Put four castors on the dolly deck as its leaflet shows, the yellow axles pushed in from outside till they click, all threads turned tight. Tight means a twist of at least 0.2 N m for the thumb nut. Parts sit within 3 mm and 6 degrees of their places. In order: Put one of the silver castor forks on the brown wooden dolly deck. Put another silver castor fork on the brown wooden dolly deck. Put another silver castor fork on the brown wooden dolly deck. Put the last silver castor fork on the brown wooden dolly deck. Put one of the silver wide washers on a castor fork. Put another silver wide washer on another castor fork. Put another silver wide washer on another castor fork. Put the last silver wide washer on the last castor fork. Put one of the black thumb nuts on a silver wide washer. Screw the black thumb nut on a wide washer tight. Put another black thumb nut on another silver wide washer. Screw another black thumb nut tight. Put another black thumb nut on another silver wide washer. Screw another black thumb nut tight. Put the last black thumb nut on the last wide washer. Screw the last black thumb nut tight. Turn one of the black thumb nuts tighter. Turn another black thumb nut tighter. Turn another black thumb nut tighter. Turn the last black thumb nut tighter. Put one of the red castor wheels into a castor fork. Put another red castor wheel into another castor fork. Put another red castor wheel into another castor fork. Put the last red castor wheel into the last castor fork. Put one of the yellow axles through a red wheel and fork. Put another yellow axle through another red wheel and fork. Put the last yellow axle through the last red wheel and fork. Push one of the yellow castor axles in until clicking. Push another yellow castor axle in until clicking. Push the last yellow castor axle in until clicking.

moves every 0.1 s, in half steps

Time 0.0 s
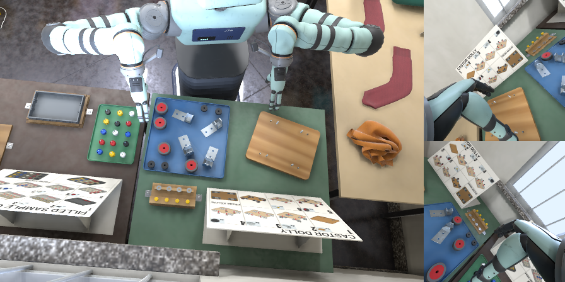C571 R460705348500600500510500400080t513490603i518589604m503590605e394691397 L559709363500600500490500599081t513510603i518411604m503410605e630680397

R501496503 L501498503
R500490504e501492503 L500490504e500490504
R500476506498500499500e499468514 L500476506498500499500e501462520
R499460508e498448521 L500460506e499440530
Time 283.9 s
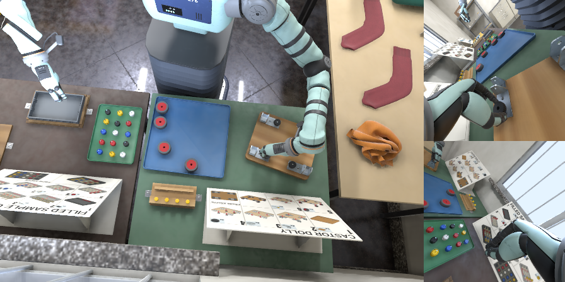C571 R395713358506598484537483409000t512534604i518542605m504541605e358659453 L567757326499600499600501499012t513477604i513443605m505463556e605716393

L499496502501608498500
L499496502501608498500t500496499i500504499m500500499
L499496502501608498500t500498500i500501500m500501501
L499496502501594498500t499500500i500499500e468462440
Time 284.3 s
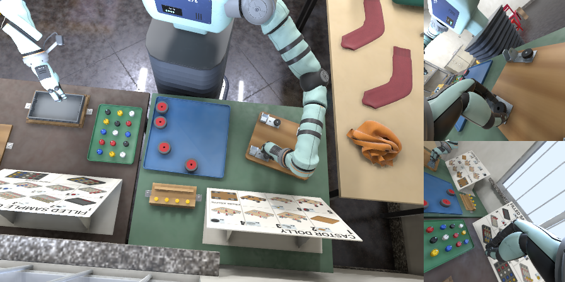C571 R395713358506598484537483409000t512534604i518542605m504541605e358658454 L566757326499600500566501425013t514478604i513444605m505463555e597709376

L501496503501516498500t499501500i500498500e500474483
L501496503501432498500t499501500i500497500
L503498503499398497500t500501500e541522561
L503498503501392498500i500499500
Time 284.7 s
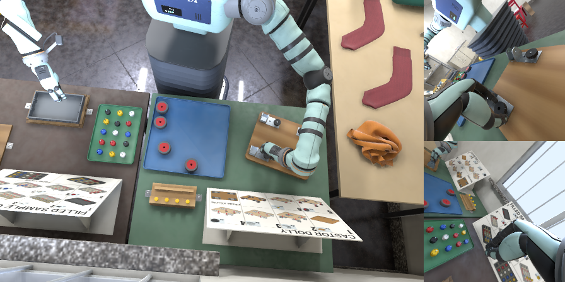C571 R395712358506598484537483409000t512534604i518542605m504541605e358658454 L566757326500600500584500446016t513480605i513441605m505463556e601707380

L501498503500390500500
L500498500500388500500t500501500m500500503
L502498501497390501500i500499500m500500505e536512583
L501496503497390501500t500497500i500502500m500500506
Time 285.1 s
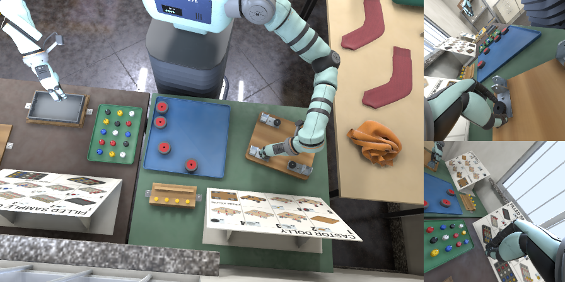C571 R395713358507598484537483409000t512534604i518542605m504541605e358659454 L567757326501600501597499526016t513481605i513441605m505464558e611710398

L501496503497390501500i500502500e524498565
L499496502497406501500t500493499i501506499m500500501
L499496502497482501500t500494499i501506499m500500497
L499496502499564502500t500494499i500507499m500500497e491500468
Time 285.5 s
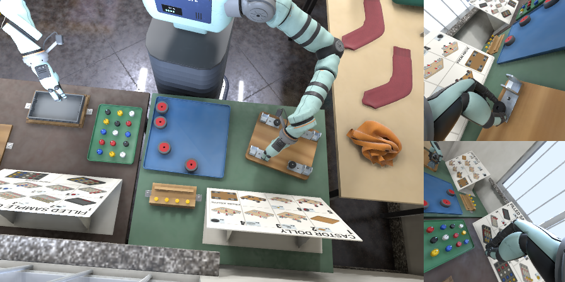C571 R395712358506598484537483409000t512534604i518542605m504541605e358659453 L567757326501600501571499571011t513477604i513442605m505464561e615708406

L500498500499600502500m500500497
L500496500499608502500t500494499i501507499m500500497
L499496502500608500500
L499496502500610500500m500500497
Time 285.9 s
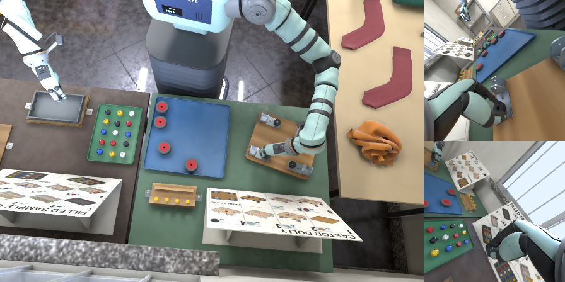C571 R395712358506598484537483409000t512534604i518542605m504541605e358659453 L567757326500600500600500499011t514477605i513443605m505464557e609708392

L499496502500610500500
L499496502500608500500t499495499i500505499
L499496502501608498500t500498500i500501500m500500501
L499496502499594497500t500501500i500499500
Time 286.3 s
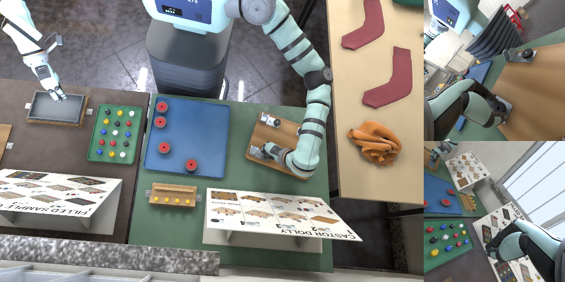C571 R395713358506598484537483409000t512534604i518542605m504541605e358658454 L567757326499600500567501425012t514478605i513443605m506464555e599705376

L499496502501516498500i500498500
L499498504501434496500t499502500i500498500
L500498504501400498500t499502500i500497500
L503498503500392500500t500502500i500498500
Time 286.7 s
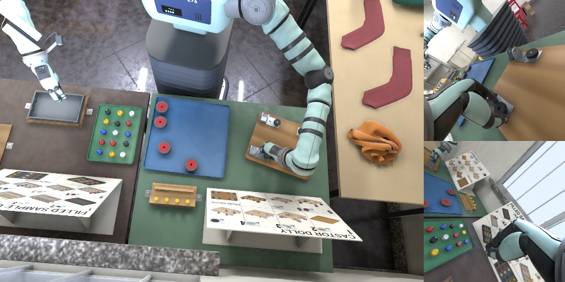C571 R395713358506598484537483409000t512534604i518542605m504541605e358658454 L566757326500600500584500446016t513481605i513441606m506464556e602706380

L503498503500390500500t501501499
L502498501500390500500m500500502
L500498500498390499500t500501500m500500504
L499496502498392499500t499497500i500504500m500500506e536490572
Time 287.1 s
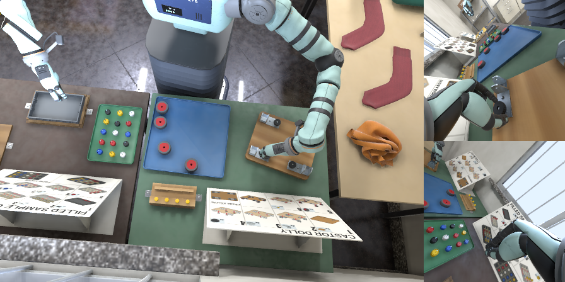C571 R395712358506598484537483409000t512534604i518542605m504541605e358659454 L567757325501600501596499526018t514481604i513440606m505464558e613705397

L501496503497390501500t499498500i500503500
L501496503497406501500t500493499i501508499m500500501
L499496504497484501500t500497500i500501500m500500501e503494508
L499498504499566502500t500497500i500505499m499500500
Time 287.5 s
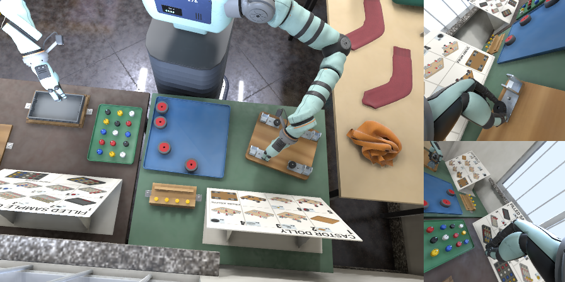C571 R395712358506598484537483409000t512534604i518542605m504541605e358659454 L567757326501600501570499571012t513477604i513442606m506464562e617702405

L499498502499602502500t500495499i501508498m500500498
L500498500499608502500
L500496500499608502500t500494498i501509498m500500497
L499494502500610500500m500500497
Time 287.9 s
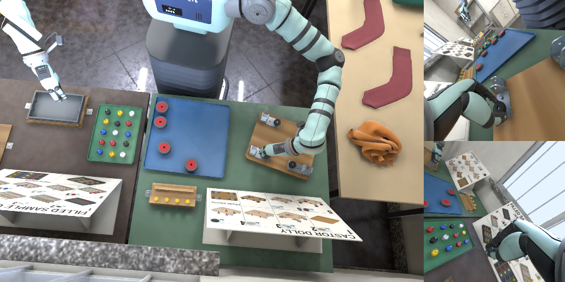C571 R395713358506598484537483409000t512534604i518542605m504541605e358659453 L567757326500600500600500500011t513477604i513443605m505464560e610705392

L499496504501610498500
L499496502501608498500t500495499i501505499
L499496502501608498500t500498500i500501500m500500501
L499496502501594498500t500499500i500499500
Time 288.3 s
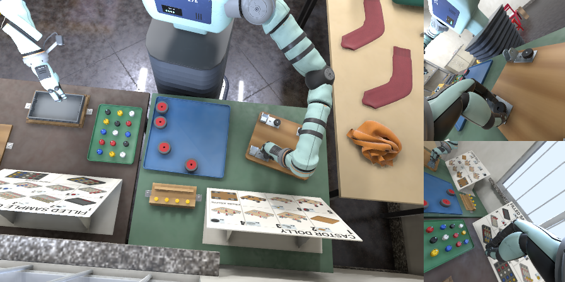C571 R395713358506598484537483409000t512534604i518542605m504541605e358658454 L567757326499600500567501426012t514478604i513444605m505464558e599704375

L499496502499516497500t500501500i500498500
L501496503499434497500t499501500i500497500
L503496503501400498500t499501500e542516557
L503498503501392498500
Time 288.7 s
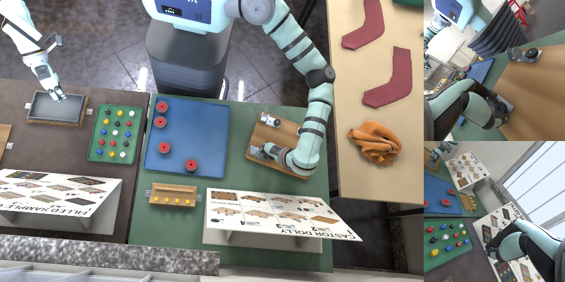C571 R395712358506598484537483409000t512534604i518542605m504541605e358658454 L566757326500600500584500446016t513480605i513441605m505464559e603705380

L501498503500390500500
L502498501500390500500m500500501
L502498501500390500500t500501500m500500502
L501496503497390501500t499497500i500503500m500500504e537486570
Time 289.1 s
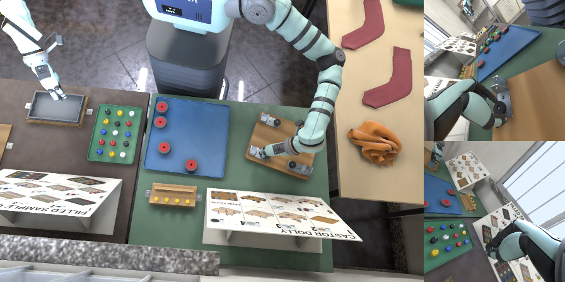C571 R395713358507598484537483409000t512534604i518542605m504541605e358659454 L567757325501600501596499527016t513480605i513440605m505464559e613704397

L500496504498392499500t500497499m500500503
L499496504497400501500t500493499i501507499m500500499e520480538
L497496501497438503500t500494498i501507498m500500497
L499496502497478503500t500494499i501507498
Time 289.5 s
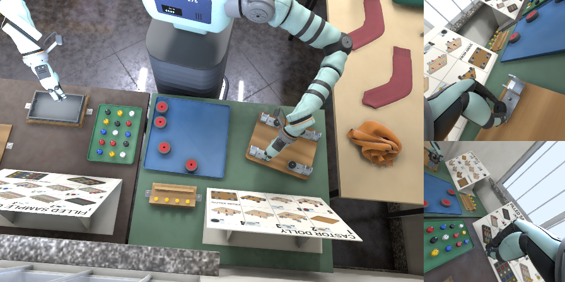C571 R395712358506598484537483409000t512534604i518542605m504541605e358659454 L567757326500600501559499581011t512477604i513443605m505464560e618700405

Lt501494499m500500497
Lt502494499
L499496502500508500500m500500497
L501498503501546498500
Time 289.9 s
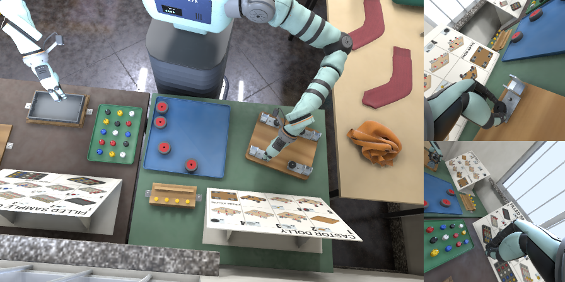C571 R395712358506598484537483409000t512534604i518542605m504541605e358659454 L567757326500600500559500581011t512477604i513443605m506464557e618700406

L501498503501586498500
L500496500500604500500m500499498e472528450
L499496502501608503500
L499496502501610503500
